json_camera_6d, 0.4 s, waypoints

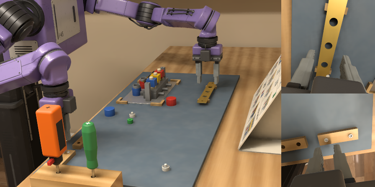R -205 117 1176, 7 94 33, -32 34 -88, 22. L 233 -48 1559, 6 94 34, -95 -5 32, 48. Base. Camera 558, -7 -94 -34
{"right": {"position": [-0.205, 0.117, 1.176], "rotation": [0.945, 0.050, -0.325, -0.322, 0.338, -0.885], "gripper": 0.022}, "left": {"position": [0.233, -0.048, 1.559], "rotation": [-0.320, 0.339, -0.885, -0.946, -0.054, 0.321], "gripper": 0.048}, "base": [0.000, 0.000, 0.000]}

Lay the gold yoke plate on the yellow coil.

{"right": {"position": [-0.205, 0.117, 1.176], "rotation": [0.945, 0.049, -0.325, -0.322, 0.338, -0.884], "gripper": 0.022}, "left": {"position": [0.233, -0.014, 1.556], "rotation": [-0.325, 0.339, -0.883, -0.943, -0.052, 0.327], "gripper": 0.048}, "base": [0.000, 0.000, 0.000]}
